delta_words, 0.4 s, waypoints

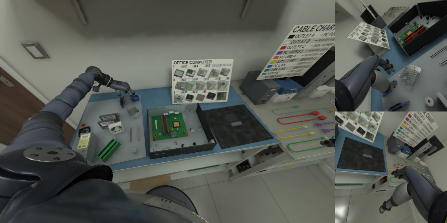R 513 354 107, 0 100 0, 37 0 93, 96, tips 15 -12 123, 21 106 124, 4 106 125, -13 107 122, -28 104 102. L -256 496 531, 10 99 2, -98 10 -17, 24, tips 15 -27 124, 24 -66 125, 6 -67 125, -10 -40 66, -22 -39 60. Base. Camera 609, 0 76 65, 100 0 0

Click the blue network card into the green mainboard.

R right 0 L left 75 down 23 away 43 ccw 2 open 1t500500500i500500500m500500500r500500499l501500499 B500500500
